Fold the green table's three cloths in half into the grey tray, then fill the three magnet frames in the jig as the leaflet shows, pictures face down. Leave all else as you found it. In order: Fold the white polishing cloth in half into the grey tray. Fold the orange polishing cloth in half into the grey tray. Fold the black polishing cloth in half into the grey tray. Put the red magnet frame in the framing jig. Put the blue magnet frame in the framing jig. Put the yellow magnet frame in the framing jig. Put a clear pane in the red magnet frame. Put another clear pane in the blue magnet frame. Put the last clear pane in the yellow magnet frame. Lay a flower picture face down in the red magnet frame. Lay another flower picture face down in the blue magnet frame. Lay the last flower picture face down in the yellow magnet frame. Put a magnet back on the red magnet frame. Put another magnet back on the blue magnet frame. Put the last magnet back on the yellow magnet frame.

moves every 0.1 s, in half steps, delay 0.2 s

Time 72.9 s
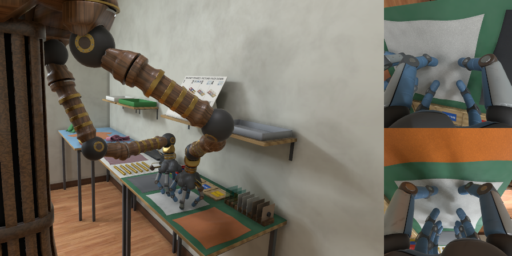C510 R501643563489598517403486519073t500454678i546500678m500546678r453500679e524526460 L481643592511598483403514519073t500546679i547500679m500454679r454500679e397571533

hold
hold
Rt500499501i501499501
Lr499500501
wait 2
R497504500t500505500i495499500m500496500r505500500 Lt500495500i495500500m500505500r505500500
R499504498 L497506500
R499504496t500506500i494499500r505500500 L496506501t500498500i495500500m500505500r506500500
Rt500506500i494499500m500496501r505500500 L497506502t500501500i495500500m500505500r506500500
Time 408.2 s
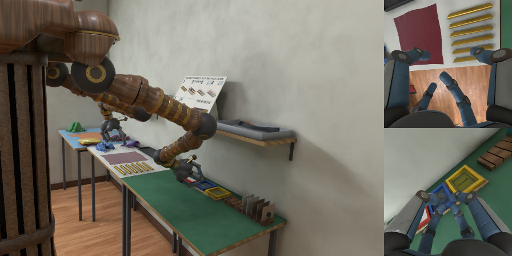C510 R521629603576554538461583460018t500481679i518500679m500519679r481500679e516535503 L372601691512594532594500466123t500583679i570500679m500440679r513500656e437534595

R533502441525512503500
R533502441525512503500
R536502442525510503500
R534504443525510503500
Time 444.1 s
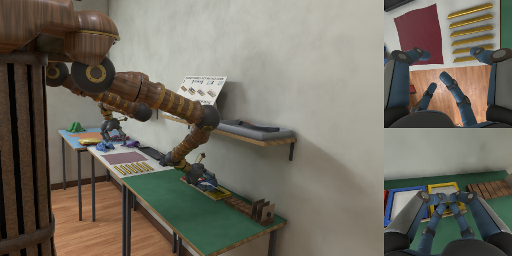C510 R537633596578557524492548413018t500481679i519500679m500519678r481500679e518527506 L372600691512594532594500466123t500583679i570500679m500440679r513500656e437534595

R495508494
R495508494
R495506494
R492502493
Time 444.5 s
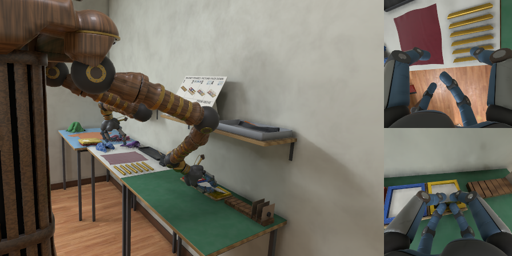C510 R536635595578557524492548413018t500481679i519500679m500519678r481500679e517528506 L372600691512594532594500466123t500583679i570500679m500440679r513500656e437534595

R492498493
R492496493
R492496493
hold
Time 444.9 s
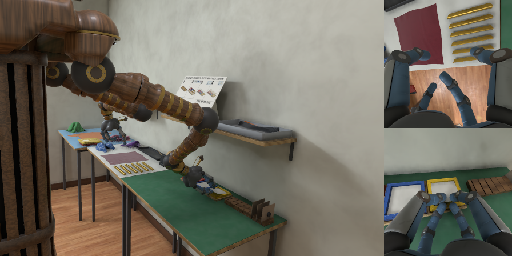C510 R535636594578557524492548413018t500481679i519500679m500519678r481500679e517529506 L372601691512594532594500466123t500583679i570500679m500440679r513500656e437534595

R496498495
hold
hold
hold
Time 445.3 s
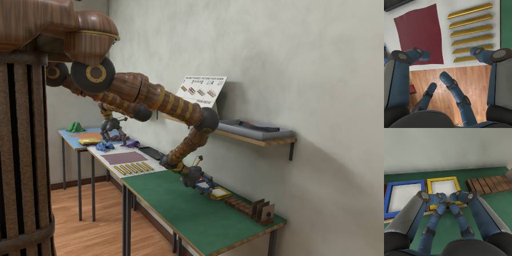C510 R534636594578557524492548413018t500481679i519500679m500519678r481500679e517529506 L372601691512594532594500466123t500583679i570500679m500440679r513500656e437534595

R499492493501500502500
R499484486504500502500
R503480475510504503500
R507480467515506503500
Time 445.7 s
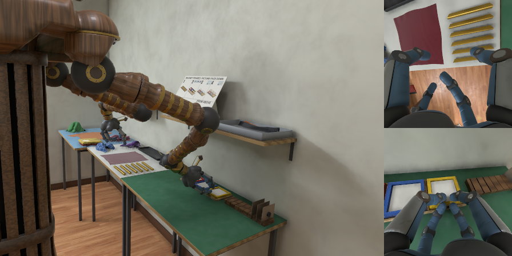C510 R534635592578558525491549413018t500481679i519500679m500519678r481500679e519528504 L372601691512594532594500466123t500583679i570500679m500440679r513500656e437534595

R512482460522510503500
R515486458526512505500
R517490457529512505500
R521490458529512505500
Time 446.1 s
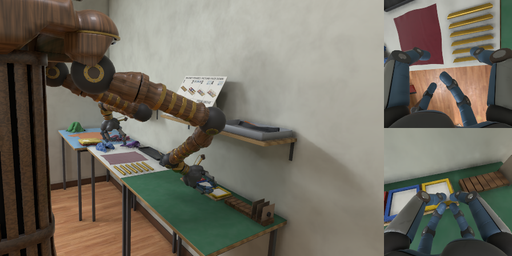C510 R536631585578556528484562423018t500481679i519500679m500519678r481500679e524528493 L372600691512594532594500466123t500583679i570500679m500440679r513500656e437534595

R521492461529510505500
R519494462529510505500
R519496462529512505500
R519498462529512505500
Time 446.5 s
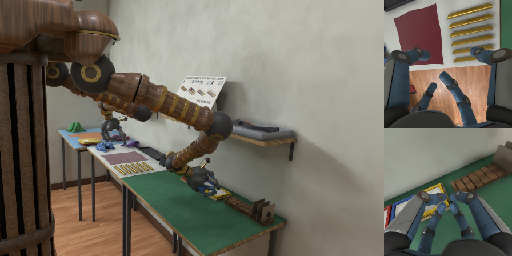C510 R541629576578553534475576440018t500481679i519500679m500519678r481500679e528531479 L372600691512594532594500466123t500583679i570500679m500440679r513500656e437534595

R521498461529512505500
R521498461528510506500
R521498461528510506500
R521498461529512505500e497518447
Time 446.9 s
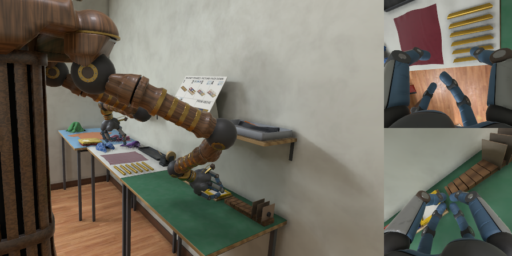C510 R545629568579549538466586461018t500481679i519500679m500519678r481500679e529535465 L372600691512594532594500466123t500583679i570500679m500440679r513500656e437534595

R519500460528512504500
R519502460528512504500
R522502460529512505500
R524502459529510505500
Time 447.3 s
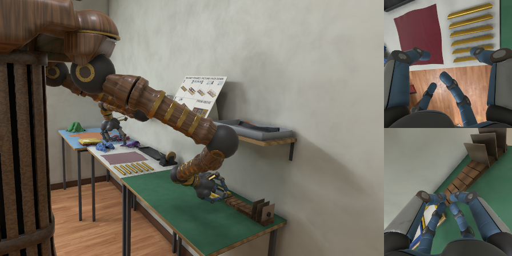C510 R550629560581543541460590484018t500481679i519500679m500519678r481500679e528540452 L372600691512594532594500466123t500583679i570500679m500440679r513500656e437534595

R521504458529510505500
R521504458529512505500
R522506457529512505500
R524506456528512506500
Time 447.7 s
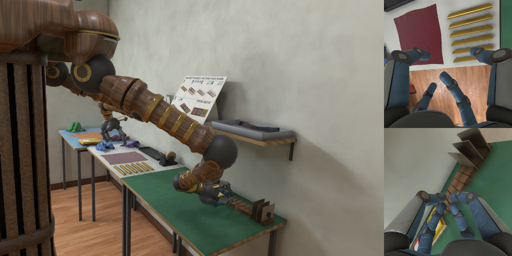C510 R555630552582538543456589505018t500481679i519500679m500519678r481500679e526543442 L372600691512594532594500466123t500583679i570500679m500440679r513500656e437534595

R525506458528512506500
R524506459529510505500
R523506457528510504500
R526506455528512504500
